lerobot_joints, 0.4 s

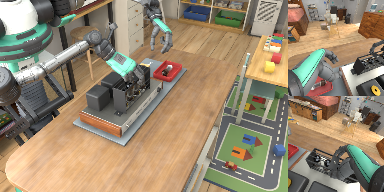R joints 80 11 -74 94 -137 73 -99, 513 161 170, -4 37 -93, 99 11 0, 54, tips 14 11 124, 24 80 125, 6 80 125, -10 43 56, -22 42 51. L joints 103 97 -97 106 112 -44 19, 487 379 197, 7 -57 -82, -99 -12 0, 34, tips 15 -23 124, 24 -73 125, 6 -72 125, -10 -40 66, -21 -39 59. Torso joints 242. Base. Camera 1071 -517 738, -47 64 -60, 81 59 0
{"right_j1.pos": 80.1, "right_j2.pos": 10.5, "right_j3.pos": -74.4, "right_j4.pos": 93.6, "right_j5.pos": -137.1, "right_j6.pos": 73.3, "right_j7.pos": -99.3, "right_grip.pos": 57, "right_thumb_x.pos": 14.1, "right_thumb_y.pos": 10.9, "right_thumb_z.pos": 124.2, "right_index_x.pos": 23.7, "right_index_y.pos": 80.3, "right_index_z.pos": 125.5, "right_middle_x.pos": 5.8, "right_middle_y.pos": 80.5, "right_middle_z.pos": 125.3, "right_ring_x.pos": -10.0, "right_ring_y.pos": 43.1, "right_ring_z.pos": 56.0, "right_little_x.pos": -22.2, "right_little_y.pos": 41.6, "right_little_z.pos": 50.7, "left_j1.pos": 103.3, "left_j2.pos": 97.0, "left_j3.pos": -97.2, "left_j4.pos": 106.5, "left_j5.pos": 111.8, "left_j6.pos": -44.2, "left_j7.pos": 18.6, "left_grip.pos": 36, "left_thumb_x.pos": 15.2, "left_thumb_y.pos": -23.2, "left_thumb_z.pos": 124.1, "left_index_x.pos": 23.6, "left_index_y.pos": -72.5, "left_index_z.pos": 125.3, "left_middle_x.pos": 5.9, "left_middle_y.pos": -72.0, "left_middle_z.pos": 125.2, "left_ring_x.pos": -9.5, "left_ring_y.pos": -40.3, "left_ring_z.pos": 65.8, "left_little_x.pos": -21.1, "left_little_y.pos": -38.8, "left_little_z.pos": 59.5, "t1.pos": 241.7, "forward.pos": 0.0, "left.pos": 0.0, "turn_left.pos": 0.0}

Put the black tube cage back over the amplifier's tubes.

{"right_j1.pos": 82.2, "right_j2.pos": 10.7, "right_j3.pos": -72.8, "right_j4.pos": 94.4, "right_j5.pos": -135.0, "right_j6.pos": 75.7, "right_j7.pos": -99.3, "right_grip.pos": 70, "right_thumb_x.pos": 14.5, "right_thumb_y.pos": 5.3, "right_thumb_z.pos": 124.2, "right_index_x.pos": 23.6, "right_index_y.pos": 88.0, "right_index_z.pos": 125.5, "right_middle_x.pos": 5.8, "right_middle_y.pos": 87.1, "right_middle_z.pos": 125.2, "right_ring_x.pos": -10.0, "right_ring_y.pos": 40.1, "right_ring_z.pos": 60.0, "right_little_x.pos": -21.2, "right_little_y.pos": 40.6, "right_little_z.pos": 53.7, "left_j1.pos": 103.3, "left_j2.pos": 97.0, "left_j3.pos": -97.2, "left_j4.pos": 106.5, "left_j5.pos": 111.8, "left_j6.pos": -44.2, "left_j7.pos": 18.6, "left_grip.pos": 40, "left_thumb_x.pos": 15.3, "left_thumb_y.pos": -20.4, "left_thumb_z.pos": 124.2, "left_index_x.pos": 23.6, "left_index_y.pos": -73.1, "left_index_z.pos": 125.3, "left_middle_x.pos": 5.9, "left_middle_y.pos": -73.7, "left_middle_z.pos": 125.3, "left_ring_x.pos": -9.3, "left_ring_y.pos": -40.3, "left_ring_z.pos": 65.9, "left_little_x.pos": -21.2, "left_little_y.pos": -39.1, "left_little_z.pos": 59.3, "t1.pos": 241.7, "forward.pos": 0.1, "left.pos": 0.0, "turn_left.pos": 0.0}
